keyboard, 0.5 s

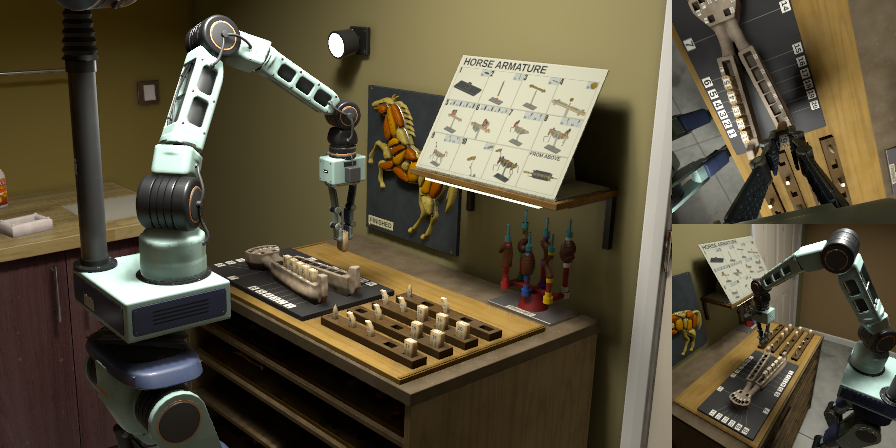R 20 590 2016, 1 100 0, 83 -1 56, 16. Base. Camera 767, 0 27 96, 100 -1 0

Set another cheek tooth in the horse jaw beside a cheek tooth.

> a107 f4 w50 e2 x16
